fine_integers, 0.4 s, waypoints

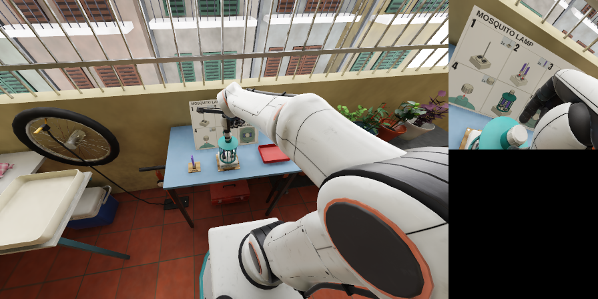R 555 44 1115, 0 1 -100, 97 -26 0, 25, tips 21 34 177, 22 99 178, 9 62 105, -14 57 94, -30 55 85. Base. Head -9 49. Camera 18 145 1615, 65 -10 -75, -15 -99 0
55516,4421,111490,-24859,-19076,-154,2510,2105,3394,17656,2169,9907,17774,907,6161,10489,-1395,5692,9396,-2991,5512,8472,0,0,0,-1507,8506

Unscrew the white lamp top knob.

55577,4385,111454,-28839,-12509,-90,2485,2085,3373,17656,2148,9860,17767,899,6190,10513,-1420,5713,9340,-2948,5510,8489,-1,2,2,-1520,8499
